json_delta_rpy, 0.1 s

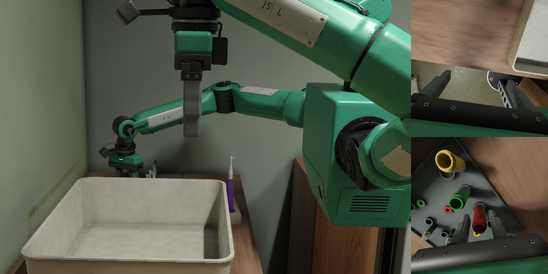R 681 -396 57, -1 0 -100, 89 -46 -1, 37. L 432 489 474, 0 0 -100, 0 -100 0, 110. Base. Camera 410 1162 606, 1 -97 -23, -100 -1 2

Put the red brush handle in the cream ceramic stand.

{"right": {"position": {"x": 0.3, "y": -0.4, "z": 0.3}, "grip": 0.16}}
